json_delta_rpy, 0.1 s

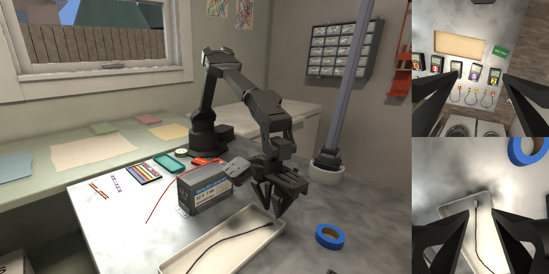R 324 -44 56, 2 5 -100, 42 91 6, 33. L 396 469 296, -6 -4 -100, 6 100 -5, 66. Camera 717 100 387, -71 -60 -36, -64 77 -2

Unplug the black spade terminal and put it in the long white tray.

{"right": {"position": {"x": 0.1, "y": -0.1, "z": 15.9}, "grip": 0.79}}
